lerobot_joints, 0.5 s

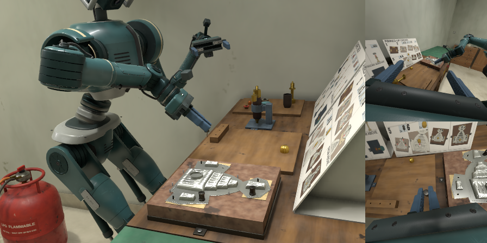R joints 100 56 -114 140 -148 68 89, 434 -158 117, 72 14 -68, 20 -98 0, 12. L joints -2 31 39 137 -69 77 -37, 338 229 278, 49 -87 -7, -87 -48 -12, 110. Torso joints 318. Base. Camera 757 -1074 448, -38 87 -31, 93 37 -7
{"right_j1.pos": 100.0, "right_j2.pos": 55.7, "right_j3.pos": -114.3, "right_j4.pos": 140.3, "right_j5.pos": -147.8, "right_j6.pos": 67.9, "right_j7.pos": 89.2, "right_grip.pos": 11, "left_j1.pos": -2.5, "left_j2.pos": 30.9, "left_j3.pos": 38.6, "left_j4.pos": 137.1, "left_j5.pos": -69.2, "left_j6.pos": 76.6, "left_j7.pos": -37.0, "left_grip.pos": 100, "t1.pos": 318.1, "forward.pos": 0.0, "left.pos": 0.0, "turn_left.pos": 0.0}

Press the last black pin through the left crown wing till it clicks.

{"right_j1.pos": 102.8, "right_j2.pos": 78.1, "right_j3.pos": -118.2, "right_j4.pos": 135.8, "right_j5.pos": -143.3, "right_j6.pos": 50.7, "right_j7.pos": 67.5, "right_grip.pos": 0, "left_j1.pos": -2.6, "left_j2.pos": 30.7, "left_j3.pos": 38.6, "left_j4.pos": 137.1, "left_j5.pos": -69.3, "left_j6.pos": 76.6, "left_j7.pos": -37.3, "left_grip.pos": 100, "t1.pos": 319.0, "forward.pos": 0.0, "left.pos": 0.0, "turn_left.pos": 0.0}
